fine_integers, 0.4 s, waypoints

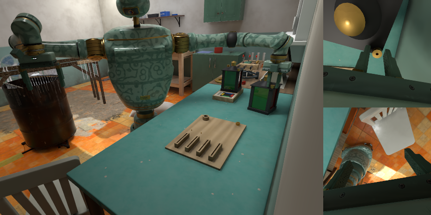R 403 -395 293, 0 0 -100, 0 -100 0, 110. L 373 646 170, 0 0 -100, 82 57 0, 29. Base. Camera 1161 -57 477, -90 14 -41, 17 98 -6
40338,-39497,29313,-31415,4,21,11000,37294,64643,16970,-14523,-27829,42,2860,0,0,0

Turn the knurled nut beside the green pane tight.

40341,-39504,29309,-31414,4,14,11000,37329,64658,17016,-11216,-29342,4,0,12,-15,-3
